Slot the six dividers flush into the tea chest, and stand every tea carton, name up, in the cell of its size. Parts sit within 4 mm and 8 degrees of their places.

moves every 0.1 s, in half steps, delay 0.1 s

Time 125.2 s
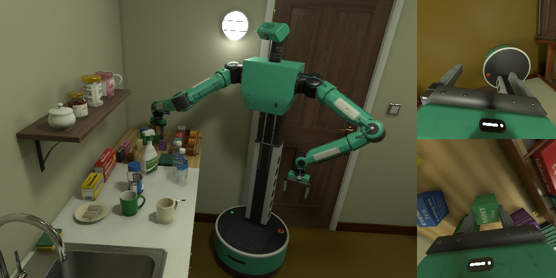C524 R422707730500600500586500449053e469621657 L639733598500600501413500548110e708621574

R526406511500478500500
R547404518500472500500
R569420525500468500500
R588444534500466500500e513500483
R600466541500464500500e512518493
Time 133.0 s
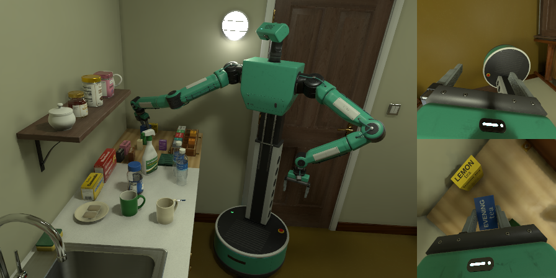C524 R397701755521594528580500440041e457627685 L638733598501600501413500548110e708621574

R568412505500482500500
R590432508502480498500
R604458511502480498500
R612478511500478498500e539510436
R616490511500476498500
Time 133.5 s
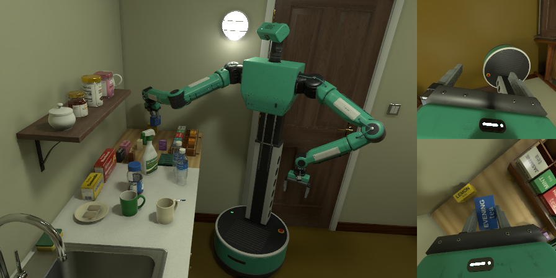C524 R419685757515594531590500456041e464623665 L639733598500600501413500548110e708621574

R616494511502476498500
R616496509500478498500
R618494510500478500500
R618494510500476500500
R616494509500476498500
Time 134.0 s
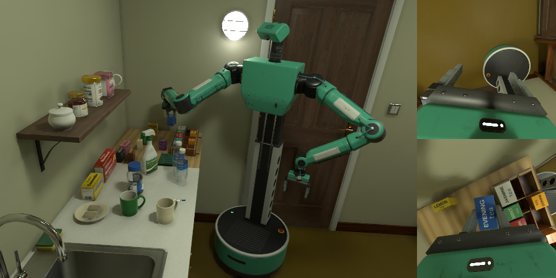C524 R449684759508594533597500476041e474626653 L639733598500600501413500548110e708621574

R614494511500478498500
R614496511500480498500
R614504509500482500500e539542490
R608514509500484500500
R580534508500488498500
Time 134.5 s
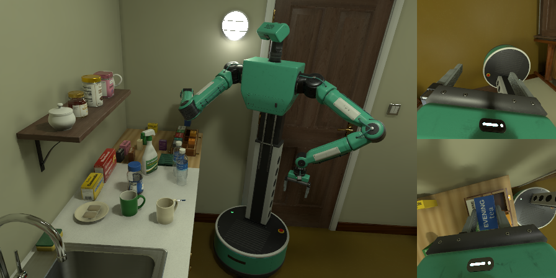C524 R479685760502594534600500494041e483635650 L639733598500600501412500548110e708621574

R548552506500494498500
R522554503
R506540502
R500522500
hold
